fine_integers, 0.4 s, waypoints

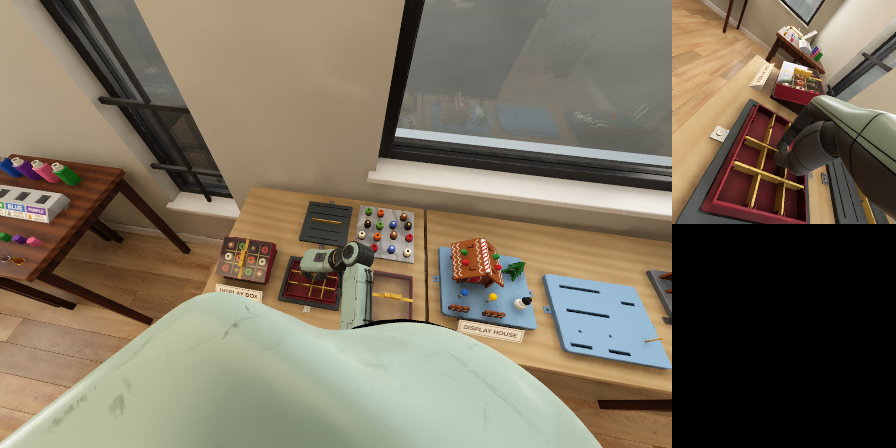R 288 359 40, -4 8 -100, -42 91 9, 0, tips 19 45 148, 22 67 151, 8 54 76, -14 51 68. Base. Head 44 56. Camera 81 49 915, 40 39 -83, 69 -72 0
28787,35913,4016,6658,-30473,-1338,0,1918,4504,14844,2197,6691,15057,812,5445,7588,-1377,5149,6766,0,0,0,7671,9789

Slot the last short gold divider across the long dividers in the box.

30961,37340,7005,4178,-30925,-1285,489,1922,3997,14844,2098,7309,15011,816,5266,8636,-1372,4938,7664,0,0,2,7643,9790
